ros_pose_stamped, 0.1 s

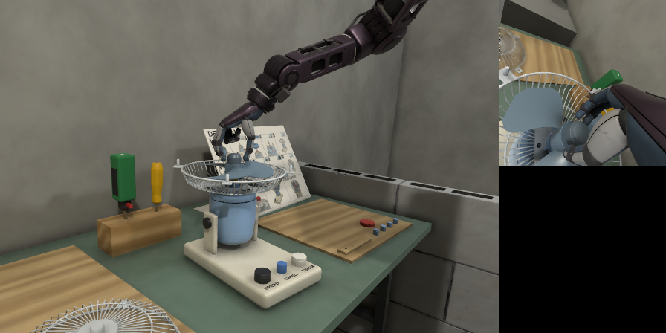R 441 -188 241, -1 -1 -100, 87 49 -1, 35, tips 12 15 104, 20 63 105, 5 63 105, -8 34 51, -18 33 47. Base. Camera 92 446 363, 43 -88 -20, -89 -45 4
pose: {position: {x: 0.4406, y: -0.1879, z: 0.2413}, orientation: {x: -0.504, y: -0.863, z: 0.006, w: 0.002}}
gripper: {position: 0.0354}
thumb: {thumb_x: 0.0121, thumb_y: 0.0150, thumb_z: 0.1043}
index: {index_x: 0.0200, index_y: 0.0630, index_z: 0.1054}
middle: {middle_x: 0.0053, middle_y: 0.0632, middle_z: 0.1049}
ring: {ring_x: -0.0077, ring_y: 0.0336, ring_z: 0.0513}
little: {little_x: -0.0177, little_y: 0.0328, little_z: 0.0471}
base: {forward: 0.0000, left: 0.0000, turn_left: 0.000}

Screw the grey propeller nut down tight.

pose: {position: {x: 0.4415, y: -0.1891, z: 0.2417}, orientation: {x: -0.343, y: -0.939, z: 0.003, w: 0.004}}
thumb: {thumb_x: 0.0120, thumb_y: 0.0153, thumb_z: 0.1043}
index: {index_x: 0.0200, index_y: 0.0631, index_z: 0.1054}
middle: {middle_x: 0.0048, middle_y: 0.0633, middle_z: 0.1048}
ring: {ring_x: -0.0082, ring_y: 0.0337, ring_z: 0.0520}
little: {little_x: -0.0177, little_y: 0.0329, little_z: 0.0495}
